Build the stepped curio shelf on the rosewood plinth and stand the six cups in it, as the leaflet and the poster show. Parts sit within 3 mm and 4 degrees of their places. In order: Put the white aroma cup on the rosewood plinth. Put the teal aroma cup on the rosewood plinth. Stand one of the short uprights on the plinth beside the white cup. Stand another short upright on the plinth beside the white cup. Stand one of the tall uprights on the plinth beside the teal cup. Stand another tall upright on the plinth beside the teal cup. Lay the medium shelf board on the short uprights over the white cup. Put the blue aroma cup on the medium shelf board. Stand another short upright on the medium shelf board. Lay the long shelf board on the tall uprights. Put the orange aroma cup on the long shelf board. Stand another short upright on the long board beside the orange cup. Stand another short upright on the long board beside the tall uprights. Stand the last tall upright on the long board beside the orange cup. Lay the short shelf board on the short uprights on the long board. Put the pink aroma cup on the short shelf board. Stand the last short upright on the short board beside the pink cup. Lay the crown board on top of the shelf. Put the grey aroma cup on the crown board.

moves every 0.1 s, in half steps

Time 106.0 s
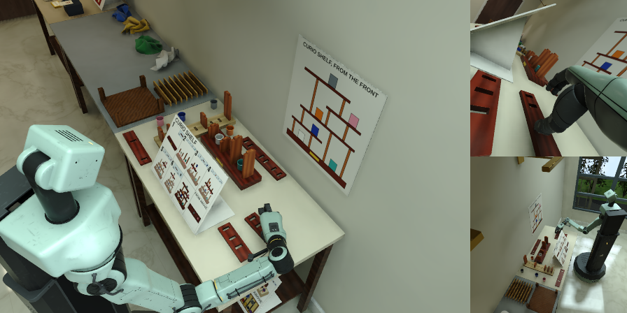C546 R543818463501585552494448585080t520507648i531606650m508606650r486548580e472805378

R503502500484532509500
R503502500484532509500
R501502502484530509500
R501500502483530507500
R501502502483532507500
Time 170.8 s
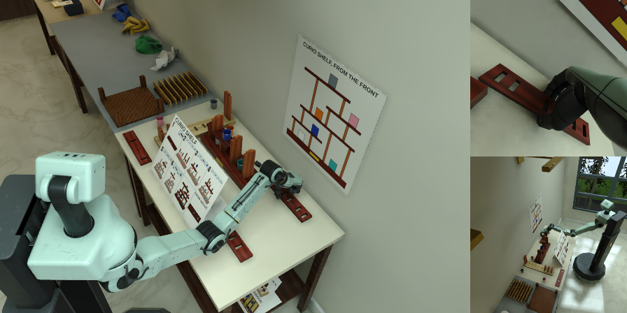C546 R570829513500600500585500553049t520518649i531587650m508587650r487548576e489798435

R500478500r500500497
R500452500t503538490r500501497
R500422500
R500402500t503539490r500501497
R500396500
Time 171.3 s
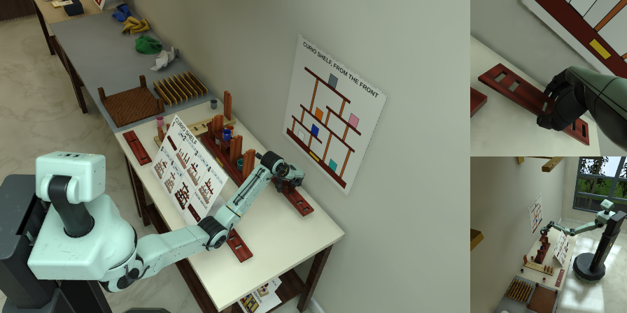C546 R570814513500600500585500553049t520518649i531586650m508587650r487549571e492793437

R502394500r500501497
R500394500
R494392504
R485396511r500501499
R477402520
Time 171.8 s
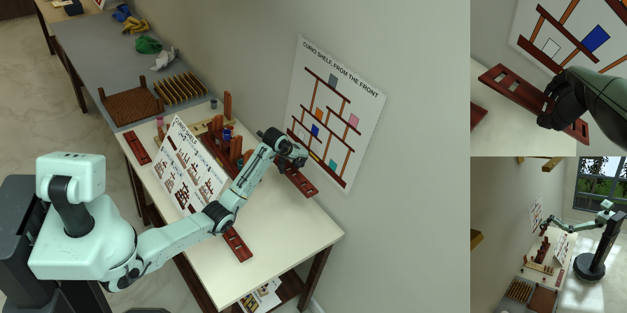C546 R568785515500600500585500553049t520518649i531586650m508587650r486551568e497778444

R464410531
R451422540
R436438551
R428454558
R424472562
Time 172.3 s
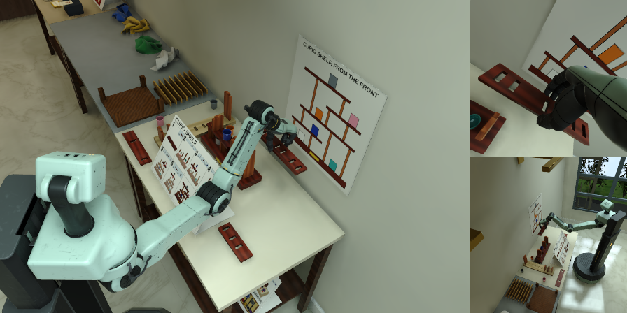C546 R556767525500600500585500553049t520518649i531586650m508587650r486551568e491765455

R423484564
R419492564
R419494564
R421498564
R421502564502498500500
